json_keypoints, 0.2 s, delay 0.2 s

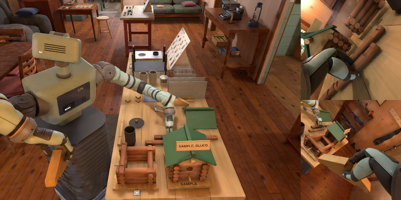R 529 -291 380, 0 0 -100, 71 70 0, 20, tips 13 22 104, 18 54 105, 3 54 105. L 539 271 20, 23 -17 -96, -61 74 -27, 23, tips 13 -22 105, 17 -57 106, 3 -57 106. Base. Camera 960 -430 836, -51 64 -58, 79 62 0
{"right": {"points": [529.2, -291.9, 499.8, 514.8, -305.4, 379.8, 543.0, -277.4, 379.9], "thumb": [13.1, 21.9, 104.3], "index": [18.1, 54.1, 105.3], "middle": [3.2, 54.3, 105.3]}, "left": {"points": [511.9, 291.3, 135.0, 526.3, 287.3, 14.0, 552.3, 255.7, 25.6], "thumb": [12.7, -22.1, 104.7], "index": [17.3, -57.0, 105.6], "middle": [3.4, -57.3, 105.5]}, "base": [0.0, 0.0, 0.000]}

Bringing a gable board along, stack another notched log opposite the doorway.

{"right": {"points": [528.7, -291.4, 500.6, 519.7, -299.7, 380.6, 537.2, -282.3, 380.6], "thumb": [13.3, 33.9, 101.4], "index": [17.7, 47.2, 103.3], "middle": [3.6, 50.3, 104.1]}, "left": {"points": [510.8, 285.8, 208.4, 530.8, 276.9, 89.8, 547.5, 259.4, 96.6], "thumb": [13.7, -38.7, 99.8], "index": [17.3, -47.6, 102.2], "middle": [3.2, -50.0, 102.9]}, "base": [0.1, 0.2, 0.000]}
